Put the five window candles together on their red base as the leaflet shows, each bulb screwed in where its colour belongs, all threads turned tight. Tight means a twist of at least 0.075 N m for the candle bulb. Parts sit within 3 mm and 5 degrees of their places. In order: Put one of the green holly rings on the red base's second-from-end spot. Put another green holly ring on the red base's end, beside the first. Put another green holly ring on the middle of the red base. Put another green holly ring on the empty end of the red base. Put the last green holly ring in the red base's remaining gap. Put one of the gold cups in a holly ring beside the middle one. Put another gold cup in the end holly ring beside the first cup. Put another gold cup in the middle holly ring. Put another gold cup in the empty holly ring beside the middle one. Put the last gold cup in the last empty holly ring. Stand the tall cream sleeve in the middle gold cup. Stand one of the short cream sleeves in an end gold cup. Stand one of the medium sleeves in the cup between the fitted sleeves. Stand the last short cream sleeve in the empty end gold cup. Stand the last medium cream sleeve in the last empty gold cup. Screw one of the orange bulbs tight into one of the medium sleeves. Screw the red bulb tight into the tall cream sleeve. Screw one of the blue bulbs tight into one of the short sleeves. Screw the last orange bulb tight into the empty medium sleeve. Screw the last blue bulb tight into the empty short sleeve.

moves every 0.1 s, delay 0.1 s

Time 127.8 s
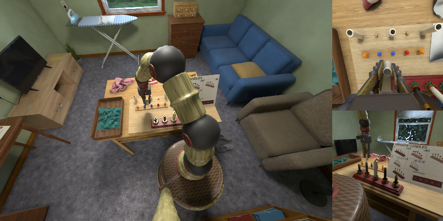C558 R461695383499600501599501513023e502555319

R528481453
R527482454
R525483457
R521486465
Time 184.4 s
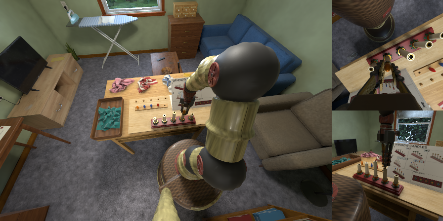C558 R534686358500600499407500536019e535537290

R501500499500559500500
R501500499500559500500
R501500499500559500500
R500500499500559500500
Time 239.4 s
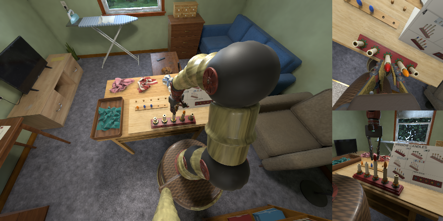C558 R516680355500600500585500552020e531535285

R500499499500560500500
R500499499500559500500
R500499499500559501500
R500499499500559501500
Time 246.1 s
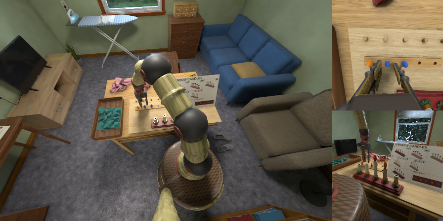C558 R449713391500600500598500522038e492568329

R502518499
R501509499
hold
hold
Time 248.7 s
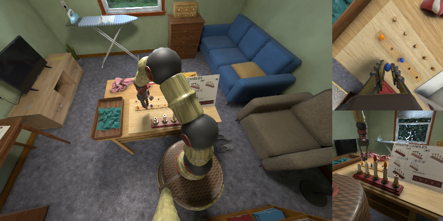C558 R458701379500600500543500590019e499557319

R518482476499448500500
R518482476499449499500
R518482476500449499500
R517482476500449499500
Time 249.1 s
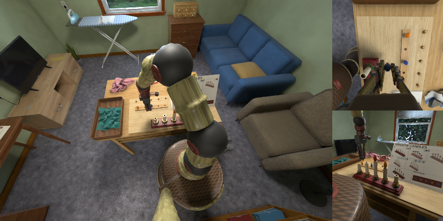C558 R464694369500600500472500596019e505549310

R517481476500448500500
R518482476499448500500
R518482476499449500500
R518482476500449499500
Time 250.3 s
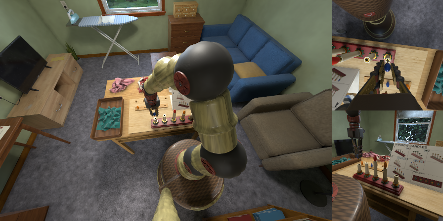C558 R478683350500600499405500468019e519538291

R501499499500500500500
R501499499
hold
hold
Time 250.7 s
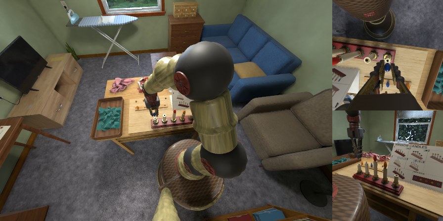C558 R477683350500600499405500468019e518538291

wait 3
R501506500
R501514500
R501518500
R501515500
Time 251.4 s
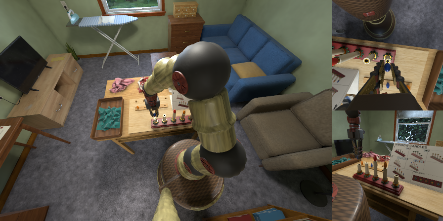C558 R477686350500600499405500469019e517539293

R501511499
R502508498
R502507499
R501506500
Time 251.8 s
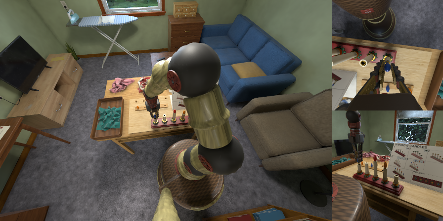C558 R478692350500600499405500469019e515541296

R501503500
hold
hold
R501500500500523500500
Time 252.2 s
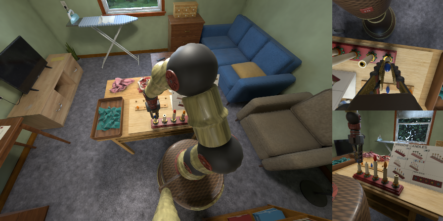C558 R477693350500600499405500469019e514542297

R501501500500546500500
R501501500500558500500
R501500499500559500500
R501500499500559500500
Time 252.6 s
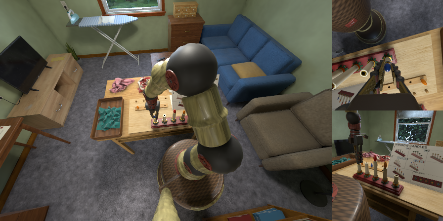C558 R477693351500600499402500518019e514542297

R501500499500559500500
R501500499500560501500
R501500499500560501500
R501500499500560501500
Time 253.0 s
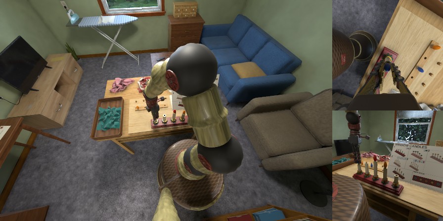C558 R477694350500600500447500585019e514542297

R501500500499559500500
R501500500499559500500
R501500499500559500500
R501500499500560500500
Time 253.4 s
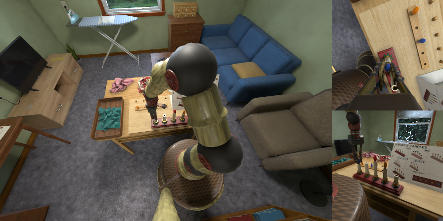C558 R477694350500600499526501597019e514542297

R501500500500560501500
R501500500500560501500
R501500500500559501500
R500500500500559501500
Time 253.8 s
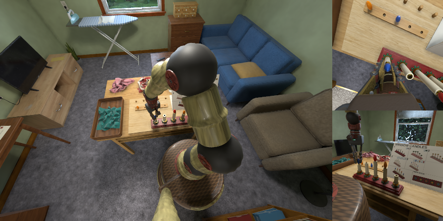C558 R477694350500600500589500546019e514542297

R500500500500559501500
R501500500500560501500
R501500500500560501500
R501500500500560501500
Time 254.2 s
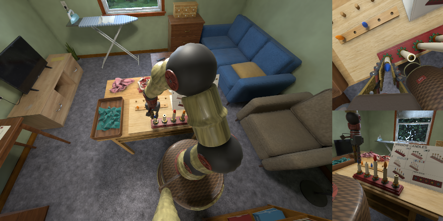C558 R477694350500600499594500466019e514542297

R501500500500559500500
R501500500500559500500
R501500500500559500500
R501500500500560501500
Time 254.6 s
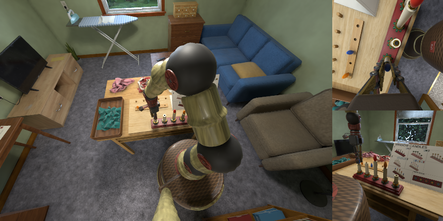C558 R477694350500600499539499408019e514542298

R501500500500560500500
R501500500500559500500
R501500500500555500510
R501500500500537500500
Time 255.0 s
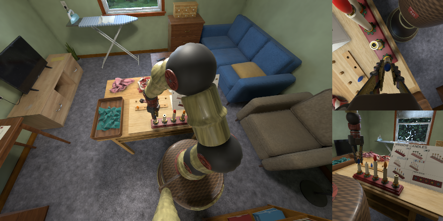C558 R477694350500600499458499409019e514542298

hold
hold
hold
hold
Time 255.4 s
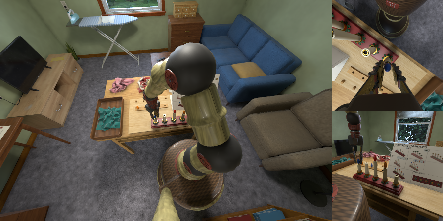C558 R477694350500600499432499427028e514542298

R502498499500497500500
R502498499500477500500
R501498499500456501500
R501498499500443501500
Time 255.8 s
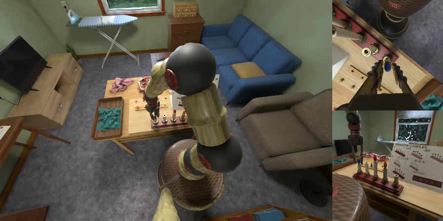C558 R478694350500600499440500420030e514542298

R502498500501441500500
R502498500501440500500
R501498500500441500500
R501499500500441500500
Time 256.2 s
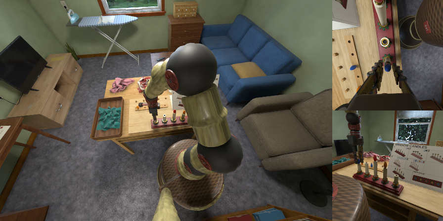C558 R478694350500600500517500402030e514542297

R501499500500441500500
R502499499500441500500
R501498499500441500500
R501498499500440500500
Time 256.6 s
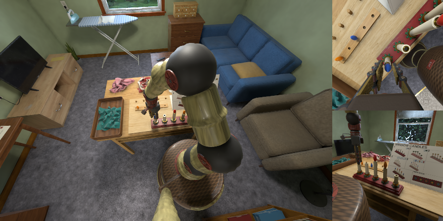C558 R478694350500600500584500446030e514542297

R501498500500440500500
R502498500500441500500
R502498500500441500500
R501499499500441500500
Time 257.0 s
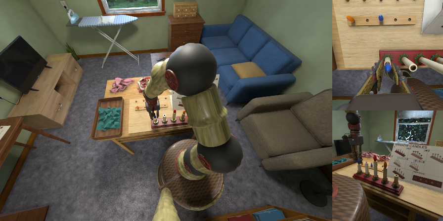C558 R478694350500600499596500527030e514542297

R501499499500441501500
R501499499500441501500
R502498500500441500500
R502498500501440500500
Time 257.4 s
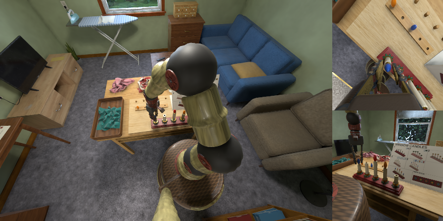C558 R477694350500600499545501589030e514542297

R501498500501440500500
R501498499500441500500
R501498499500441500500
R501499500500441500500
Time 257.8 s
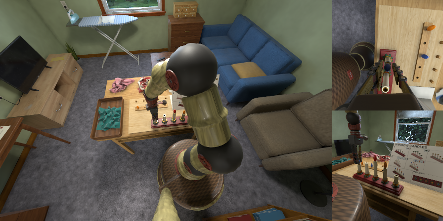C558 R478694350500600499464501593030e514542297

R501499500501444500500
R501498500500464500500
R501498499500485501500
hold
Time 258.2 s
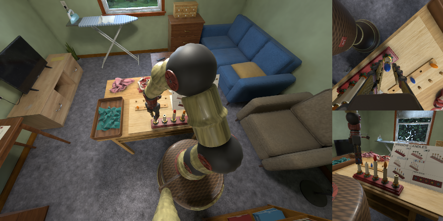C558 R477694350500600499411501546030e514542297

R502499499500500500485
hold
hold
hold
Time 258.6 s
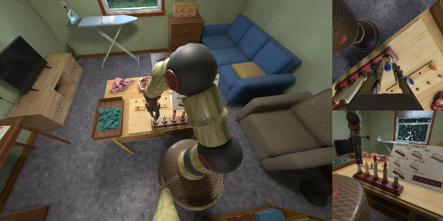C558 R478694350500600499410501544030e514542297

hold
hold
hold
hold
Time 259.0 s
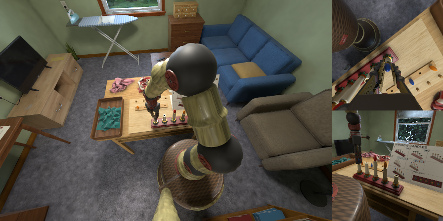C558 R477694350500600499410501544020e514542297

R501498500500504500500
R501498500500524500493
R501498500500545500504
R501498500500556500500
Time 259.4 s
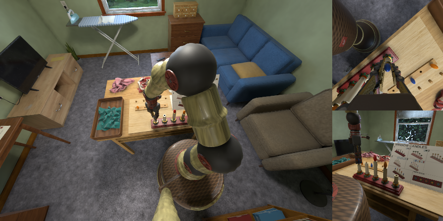C558 R478694350500600499416501555020e514542297

R501498500500559500500
R501499500500559500500
R501499499500559500500
R501499499500559500500
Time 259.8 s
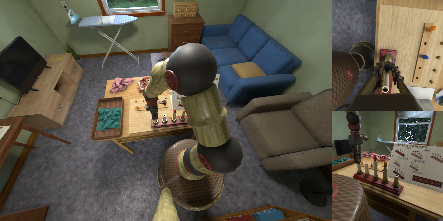C558 R477694350500600499482501598020e514542297

R501499499500560500500
R501499499500560501500
R501499499500559501500
R501499499500559500500
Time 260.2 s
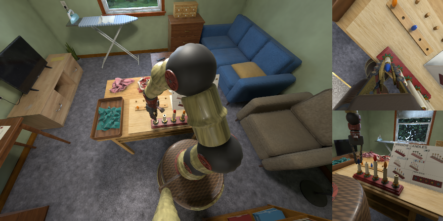C558 R477694350500600500561500579020e514542297

R501499499499559500500
R501499499500560501500
R501499499500560501500
R501499500500559500500
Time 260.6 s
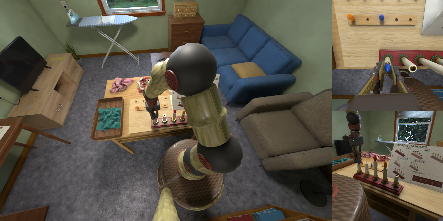C558 R478694350500600499600500508020e514542297

R501499500499559500500
R501499500500559501500
R501499500500560500500
R501499500500560500500
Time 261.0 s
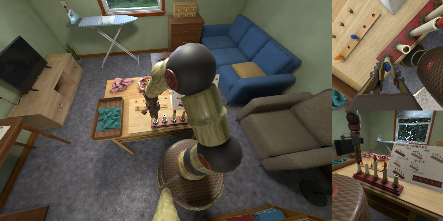C558 R478694350500600499573499432020e514542298

R501499500500559500500
R501499500500559500500
R501499500500559500500
R501499500500560500500
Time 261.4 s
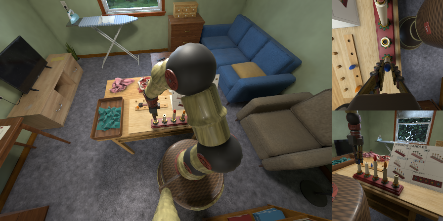C558 R478694350500600499499499400020e514542298

R501499500500556500500
R501499500500536500500
R501499500500514500500
hold
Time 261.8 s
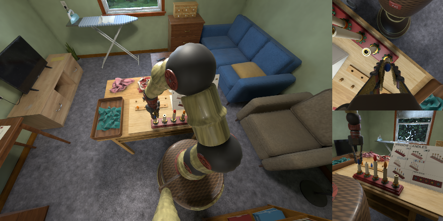C558 R478695350500600499433499426020e514542298

hold
R501499500500500500510
hold
hold
hold
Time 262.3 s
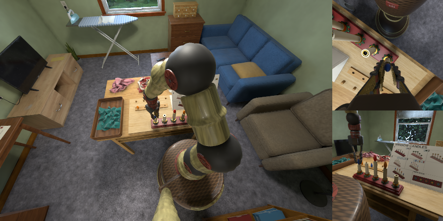C558 R477695350500600499431500428020e514542298

hold
hold
hold
hold
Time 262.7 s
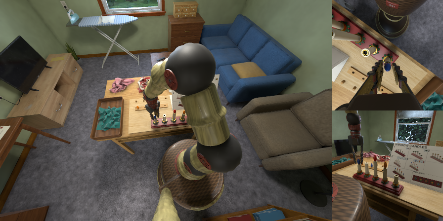C558 R477695350500600499431500427030e514542298

R502498499500496501500
R502498499500477501500
R501498500501456500500
R501498500501443500500
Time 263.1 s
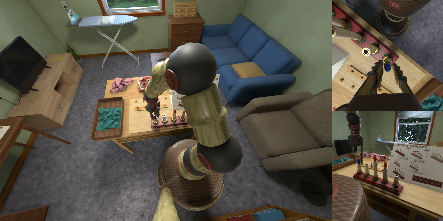C558 R478695350500600499440499420030e514542298

R501498499500441500500
R502499499500441500500
R501499500500441500500
R501498500500440500500
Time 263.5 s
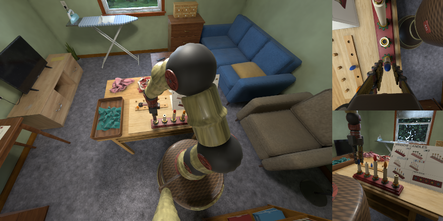C558 R478694350500600499517499401030e514542297

R501498500500440500500
R502498499500441500500
R502499499500441500500
R501498499500441501500
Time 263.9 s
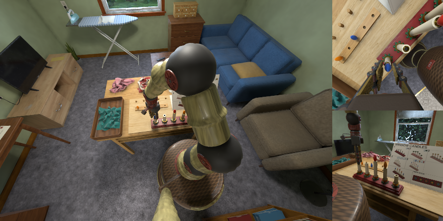C558 R478694350500600499585499447030e514542297

R501498500500441501500
R501498500500441500500
R502499500501440500500
R501499499500440500500
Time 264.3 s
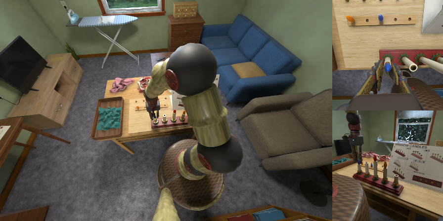C558 R477694350500600499596500526030e514542297

R502498499500441500500
R501498500500441500500
R501499500501441500500
R501499500501441500500
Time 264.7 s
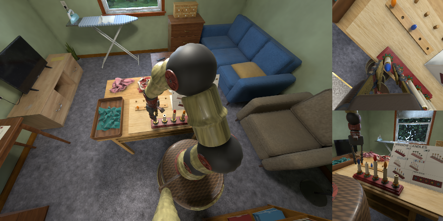C558 R478694350500600499545501589030e514542297

R501498499500441500500
R502498499500441500500
R502498500500444500500
R501498500500463501500
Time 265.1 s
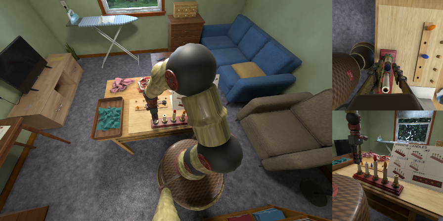C558 R477694350500600499464501593030e514542297

R501498500
hold
R502499499500500500485
hold
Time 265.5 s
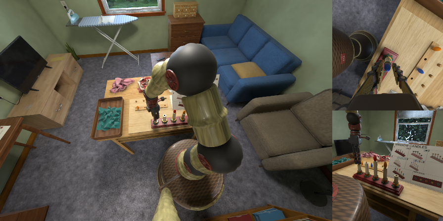C558 R478694350500600499436501577030e514542297

hold
hold
hold
hold
hold
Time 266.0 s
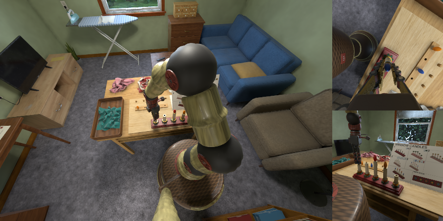C558 R478694350500600499436501577021e514542297

hold
R501498499500504500500
R501498499500523500493
R501499499500545500500
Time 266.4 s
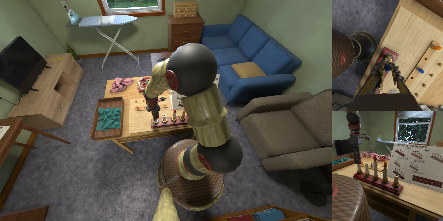C558 R478694350500600499440501580020e514542297

R501499499500557500500
R501499500500559500500
R501499500500559500504
R501499500500559500500
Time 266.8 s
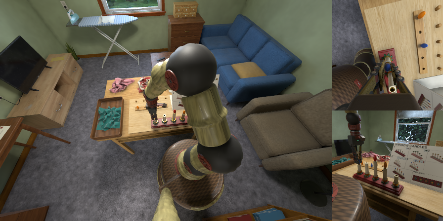C558 R477694350500600500513500599020e514542297

R501499499500559501500
R501499499500560501500
R501499500500560501500
R501499500499559500500
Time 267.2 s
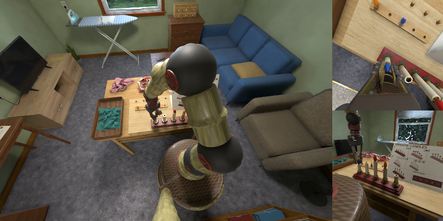C558 R477694350500600500582500557020e514542297

R501499500499559500500
R501499500500559501500
R501499500500560501500
R501499500500560500500
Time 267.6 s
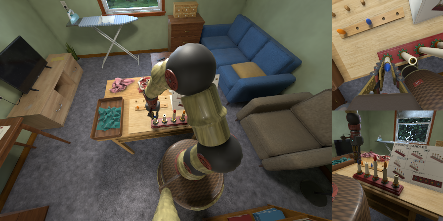C558 R478695350500600499597500477020e514542298

R501500500500559500500
R501500500500559500500
R501500500500559500500
R501500500500560500500
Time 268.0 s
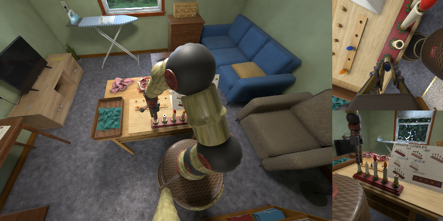C558 R477695350500600499548499413020e514542298

R501500500501559500500
R501500500500559500500
R501500500500559500500
R501500500500556500510
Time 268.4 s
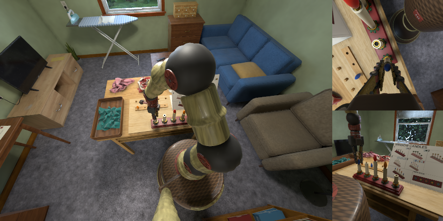C558 R477695350500600499468499405020e514542298

R501500500500536500509
R501500500500515500500
hold
hold
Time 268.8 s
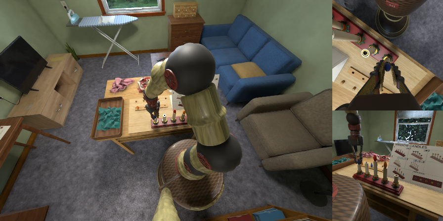C558 R477695350500600499431500428021e513542298

hold
R502498499500496500500
R502498499500477500500
R502498499500455501500
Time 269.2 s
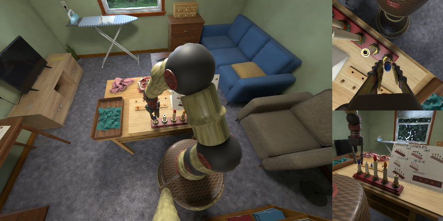C558 R478695350500600499434500424029e514542298

R501498499500443501500
R501498499501441500500
R501499500501441500500
R501499500500441500500
